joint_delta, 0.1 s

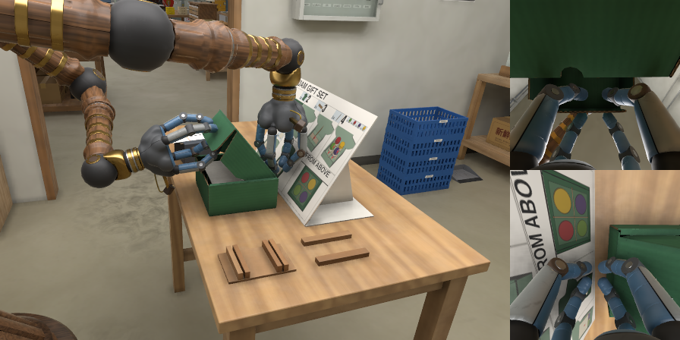R joints 5 81 -94 43 87 -81 -96, 872 -10 86, 0 0 -100, -71 70 0, 23, tips 0 -21 179, 22 -1 178, -1 22 178, -22 0 179. L joints 36 53 -122 108 -61 -92 57, 694 22 166, 97 1 25, 17 71 -68, 48, tips 0 31 179, 31 0 179, -2 -36 179, -36 -2 179. Torso joints 330. Base. Camera 512 -891 505, 29 86 -42, 95 -30 4

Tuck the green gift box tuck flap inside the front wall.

R502499499507499502504506t500500500i504502502m502506502r500500499 L505499504507522509495498t500500500i501500500m504502500r501504500
